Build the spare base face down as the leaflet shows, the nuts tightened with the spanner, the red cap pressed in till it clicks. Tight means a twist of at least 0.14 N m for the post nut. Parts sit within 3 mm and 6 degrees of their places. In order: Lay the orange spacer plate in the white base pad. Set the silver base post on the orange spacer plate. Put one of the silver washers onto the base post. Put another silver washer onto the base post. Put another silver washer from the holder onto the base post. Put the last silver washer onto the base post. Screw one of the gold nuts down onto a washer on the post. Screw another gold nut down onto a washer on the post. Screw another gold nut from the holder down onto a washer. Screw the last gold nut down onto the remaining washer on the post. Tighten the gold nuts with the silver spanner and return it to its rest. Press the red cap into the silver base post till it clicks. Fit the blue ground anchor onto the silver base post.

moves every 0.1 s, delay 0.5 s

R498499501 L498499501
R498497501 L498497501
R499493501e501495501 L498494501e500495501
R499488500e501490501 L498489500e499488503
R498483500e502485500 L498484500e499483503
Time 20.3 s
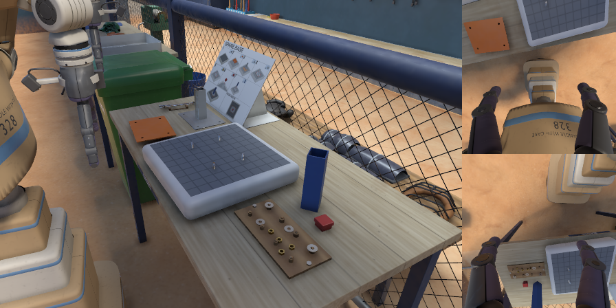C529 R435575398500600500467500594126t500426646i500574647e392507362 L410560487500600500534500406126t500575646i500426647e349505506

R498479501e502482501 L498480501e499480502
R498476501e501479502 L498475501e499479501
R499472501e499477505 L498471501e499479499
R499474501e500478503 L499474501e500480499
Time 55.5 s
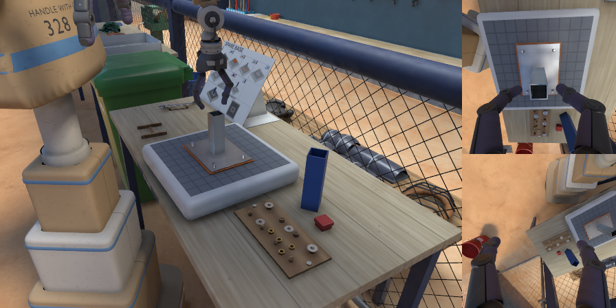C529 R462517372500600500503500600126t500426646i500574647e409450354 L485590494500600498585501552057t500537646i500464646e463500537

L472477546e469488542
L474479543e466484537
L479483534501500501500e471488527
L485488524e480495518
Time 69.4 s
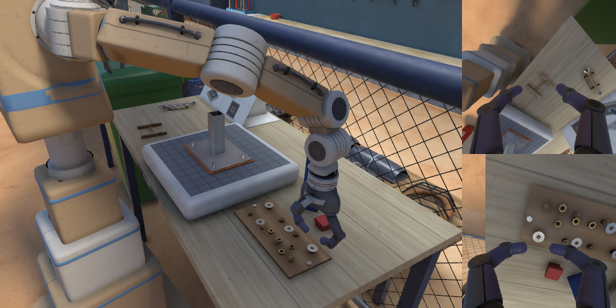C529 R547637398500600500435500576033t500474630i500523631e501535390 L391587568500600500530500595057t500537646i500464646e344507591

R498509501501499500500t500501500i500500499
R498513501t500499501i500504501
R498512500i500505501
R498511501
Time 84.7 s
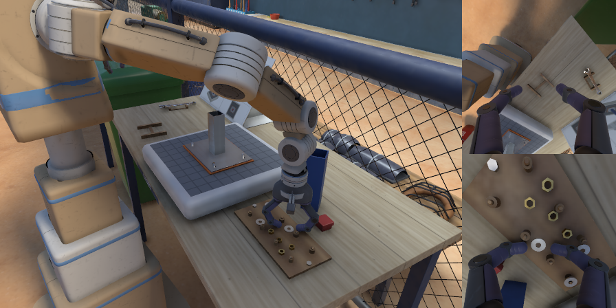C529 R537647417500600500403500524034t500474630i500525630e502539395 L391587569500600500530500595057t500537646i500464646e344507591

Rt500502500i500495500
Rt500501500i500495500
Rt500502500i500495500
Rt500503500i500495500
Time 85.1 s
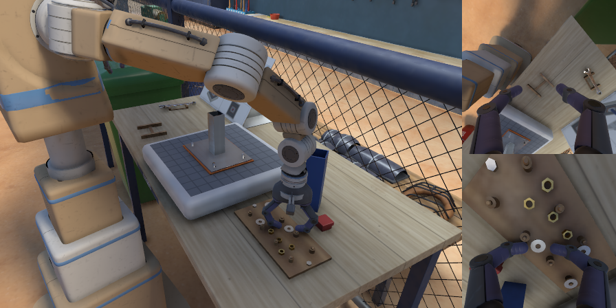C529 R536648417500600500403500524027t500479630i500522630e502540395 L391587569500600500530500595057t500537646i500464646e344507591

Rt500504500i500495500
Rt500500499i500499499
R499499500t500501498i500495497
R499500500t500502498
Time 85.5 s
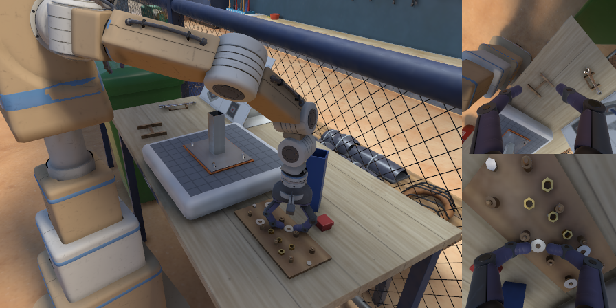C529 R536648417500600500403500524019t500481630i500517630e502540395 L391587569500600500530500595057t500537646i500464646e344507591

Rt500504498i500494497
Rt500504499
hold
hold
R499500500i500494498
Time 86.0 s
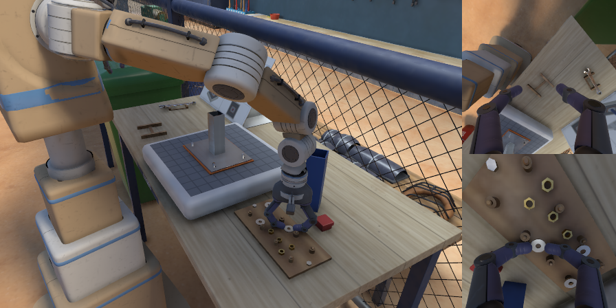C529 R536648417500600500403500524018t500481630i500516631e502540395 L391587569500600500530500595057t500537646i500464646e344507591

hold
hold
R499499500
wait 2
R499498499
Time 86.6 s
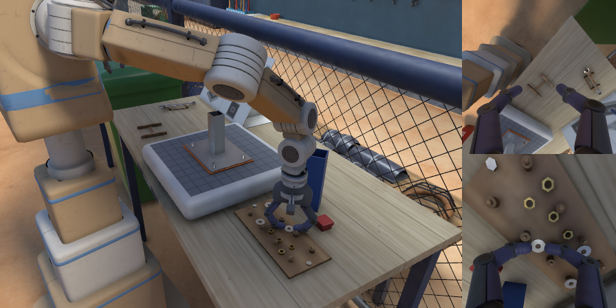C529 R537648417500600500403500524018t500481630i500516630e502540395 L391587569500600500530500595057t500537646i500464646e344507591

R499496499
R498494500
R498491500
R497483501
R495475504
R485474514
R474476524
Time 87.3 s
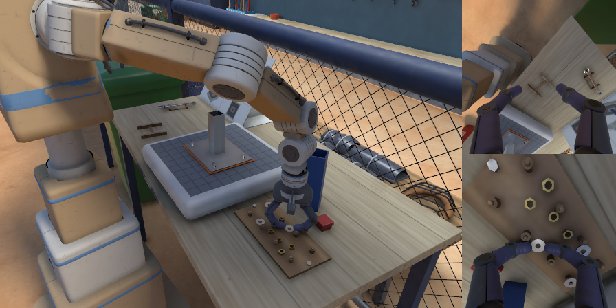C529 R537647417500600500403500524018t500481630i500515631e502539395 L391587569500600500530500595057t500537646i500464646e344507591

R467478532
R463479536500499500500
R461481537
R460483538e506493521
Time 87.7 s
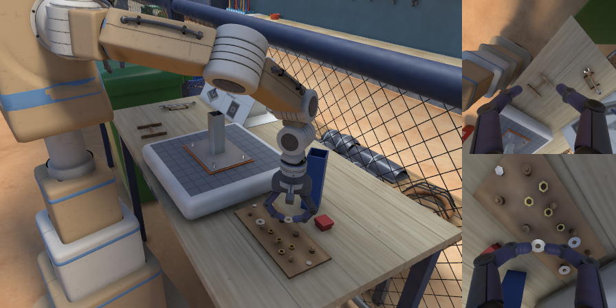C529 R535640419500600500403500524018t500481630i500515631e502535392 L391587568500600500530500595057t500537646i500464646e344507591

R461485539e507495528
R460488538e507497535
R459490539
R460492538
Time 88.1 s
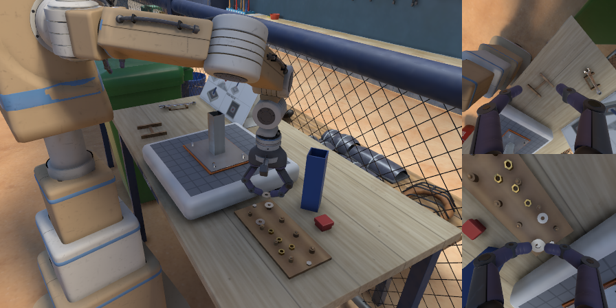C529 R520631433501600500403501523018t500481630i500515631e502531391 L391587569500600500530500595057t500537646i500464646e345507591

R463495536
R469498529
R479504519
R490509509
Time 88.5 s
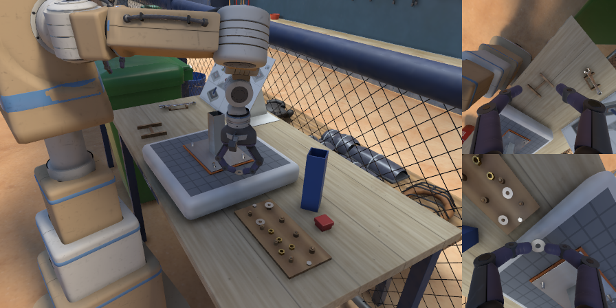C529 R503625450501600500403501523018t500481630i500515631e505529402 L391587569500600500530500595057t500537646i500464646e344508591

R496507502
R499502499
hold
hold
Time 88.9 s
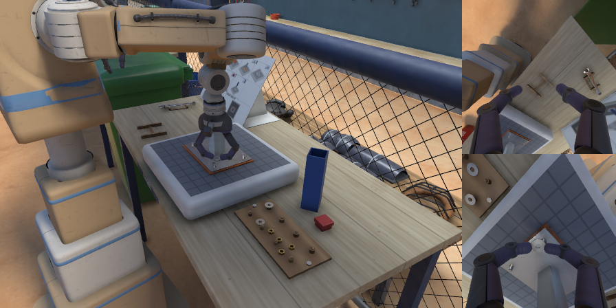C529 R488624464501600500403501523018t500481630i500515631e505529419 L391587569500600500530500595057t500537646i500464646e344508590

hold
hold
R500499498
R500499497
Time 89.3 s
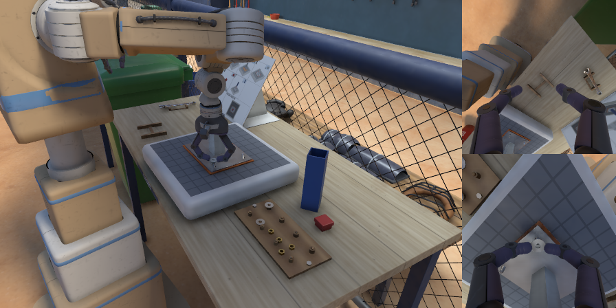C529 R487627466500600500403500523018t500481630i500515631e504532422 L391587569500600500530500595057t500537646i500464646e344508590

hold
hold
hold
hold
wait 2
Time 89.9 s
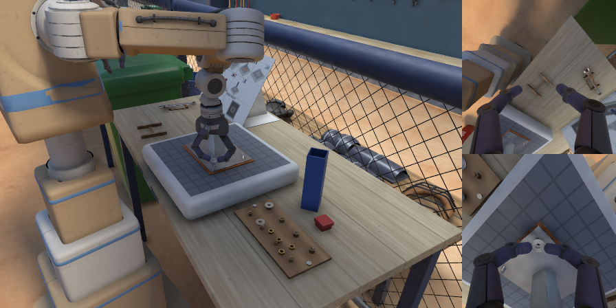C529 R487627465500600500403500523018t500481630i500515631e504532422 L391587569500600500530500595057t500537646i500464646e344508591

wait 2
R499499500
R499500500
R499502500
R499504500
R499505499
R499505499
R499505499
R499505499t500503499i500496498
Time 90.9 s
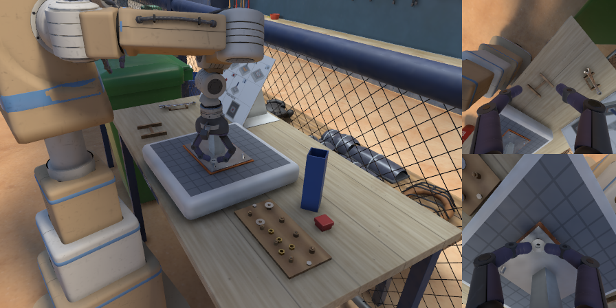C529 R487628465500600500403500523018t500481630i500515631e504532422 L391587569500600500530500595057t500537646i500464646e344508590

Rt500501499i500498499
Rt500499500i500501500
Rt500496500i500503500
Rt500494500i500506500
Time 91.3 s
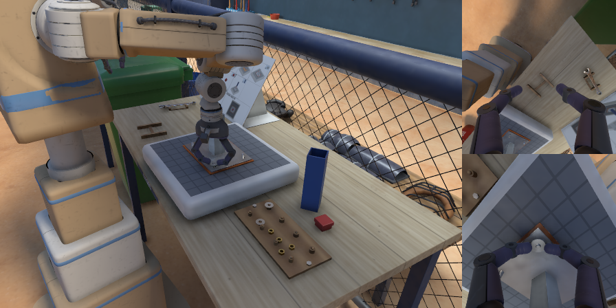C529 R487630465500600500403500523018t500481630i500515631e504534422 L391587569500600500530500595057t500537646i500464646e344508590

Rt500497500i500506500
hold
hold
hold
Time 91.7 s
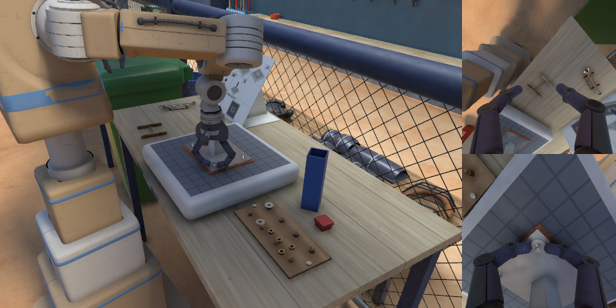C529 R487631465500600500403500523018t500481630i500516631e504535423 L391587569500600500530500595057t500537646i500464646e344508590

hold
R500488499
R502477497t500499500i500502500
R511480490500499500500
R523489482499498500500e502489480
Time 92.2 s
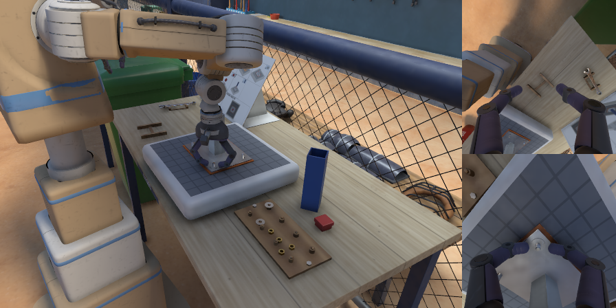C529 R487631465500600500403500523028t500477630i500522631e504535423 L391587569500600500530500595057t500537646i500464646e344508590

R535499474500497500500e501493471
R542506469500497500500
R545509465500497500500
R545511465500496500500
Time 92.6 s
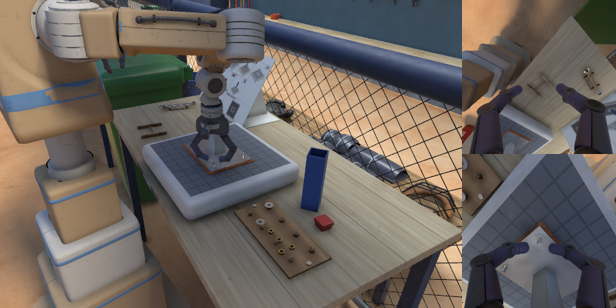C529 R488625465500600500403500523029t500477630i500523631e505532421 L391587569500600500530500595057t500537646i500464646e344508590

R543515468500496499500
R539519471500497499500
R529518477500497499500
R520514485
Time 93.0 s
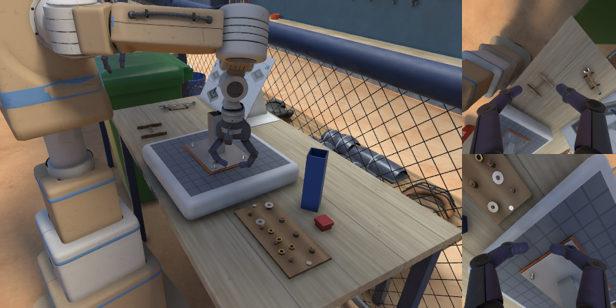C529 R504626453500600500402500519031t500476630i500524631e505529409 L391587569500600500530500595057t500537646i500464646e345507591

R509507493
hold
hold
hold
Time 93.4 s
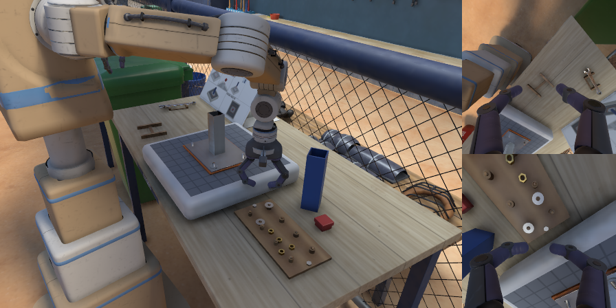C529 R524635439499600500401499513031t500476630i500524631e504533400 L391587569500600500530500595057t500537646i500464646e345507591

hold
hold
hold
R498499501
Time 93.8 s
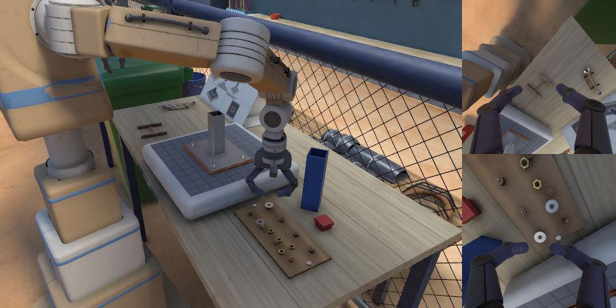C529 R526637437500600500401500513031t500476630i500524631e504534400 L391587569500600500530500595057t500537646i500464646e345507591

hold
hold
hold
hold
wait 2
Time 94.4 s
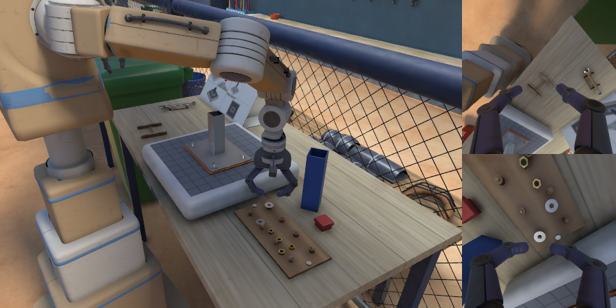C529 R526637438500600500401500513031t500476630i500524631e504534400 L391587569500600500530500595057t500537646i500464646e345507591

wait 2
R498505499
R497512499500499500500
R498513499
R498512499
R499510499
R499509499
R499504500
hold
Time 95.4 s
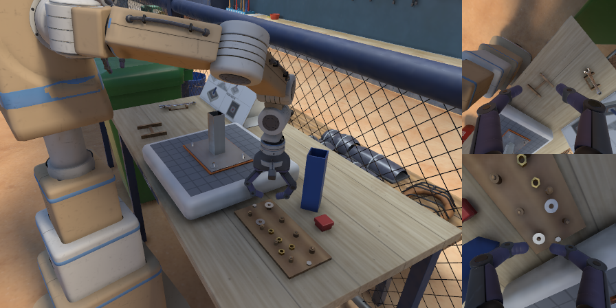C529 R526641438500600500401500512031t500476630i500524631e504536402 L391587569500600500530500595057t500537646i500464646e345507591

hold
Rt500506500i500495500
hold
R499499500i500495500
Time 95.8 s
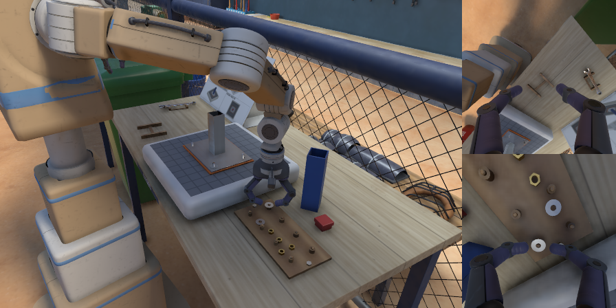C529 R526645438500600500401500512031t500476630i500524631e504539403 L391587569500600500530500595057t500537646i500464646e345507591

Rt500503500i500495500
Ri500495500
Rt500502500i500495500
Rt500499499i500498499
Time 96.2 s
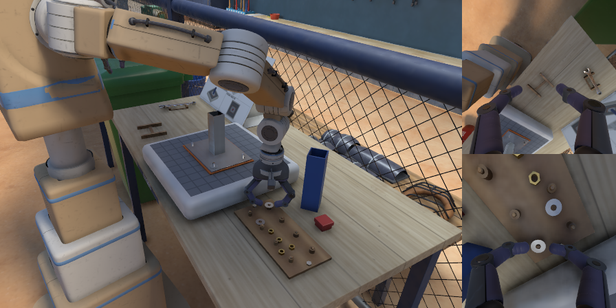C529 R526645438500600500401500512024t500480630i500521631e504539403 L391587569500600500530500595057t500537646i500464646e345507591

Rt500501498i500496497
Ri500495497
Rt500504499i500495498
R499497499
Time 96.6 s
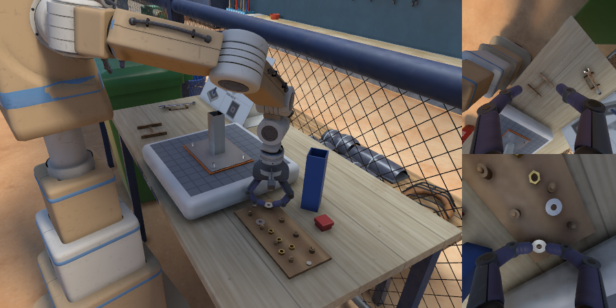C529 R526646438500600500401500512018t500483631i500517631e504539403 L391587569500600500530500595057t500537646i500464646e345507591

Rt500504498
R499497500t500503498
hold
hold
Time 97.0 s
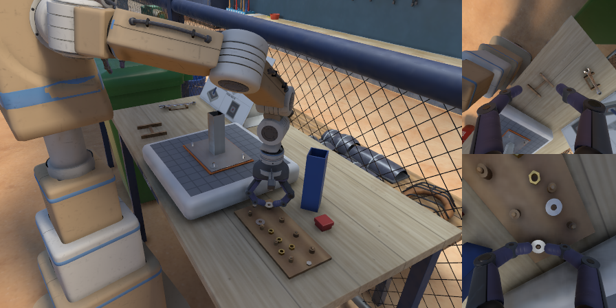C529 R526646438500600500401500512017t500482630i500515630e504539403 L391587569500600500530500595057t500537646i500464646e345507591

R499498500
R499497500
hold
R499496499
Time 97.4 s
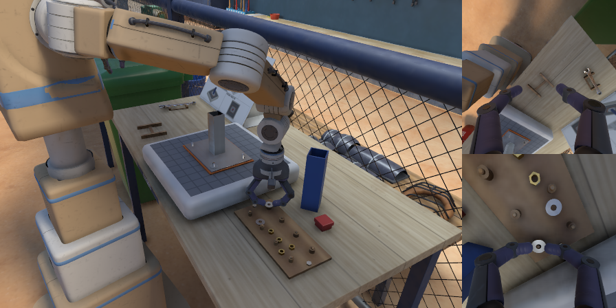C529 R526645438500600500401500512017t500483630i500516631e504539403 L391587569500600500530500595057t500537646i500464646e345507591

R499494499
R499493500
R499495500
R499497499
R499498499
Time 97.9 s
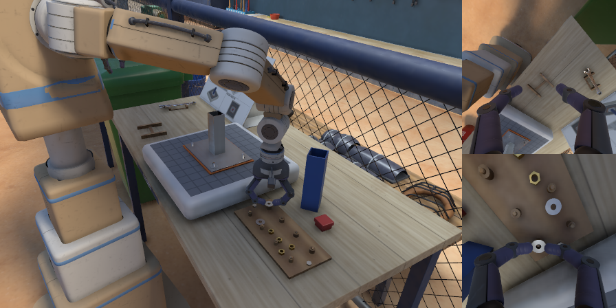C529 R526645438500600500401500512017t500483630i500516631e504538403 L391587569500600500530500595057t500537646i500464646e345507591

hold
R499497500
R498487503
R496474507
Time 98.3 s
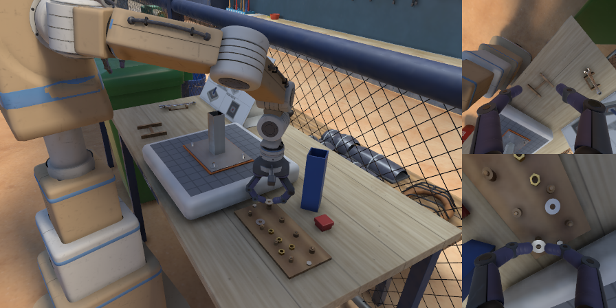C529 R526643438500600500401500512017t500483630i500516631e504537402 L391587569500600500530500595057t500537646i500464646e345507591

R492464517
R487461528
R483468538
R480479546
R478488550500499500500e502496545
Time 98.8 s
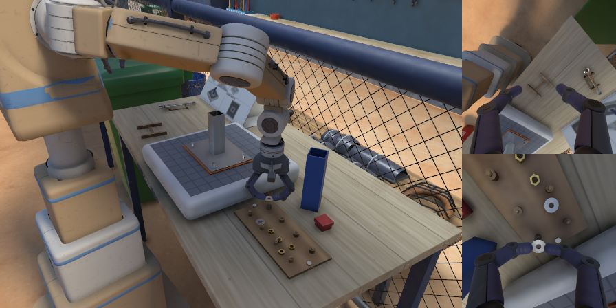C529 R525639439500600500401500512017t500483630i500516631e504536401 L391587569500600500530500595057t500537646i500464646e345507591

R478494551e498498547
R480497545500499501500e495501544
R482500538
R488505524
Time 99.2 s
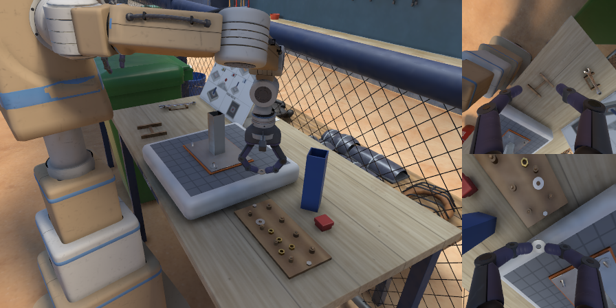C529 R520625452500600500401500512017t500482630i500516631e505530405 L391587569500600500530500595057t500537646i500464646e345507591

R494510512
R498507503
R499502499
hold
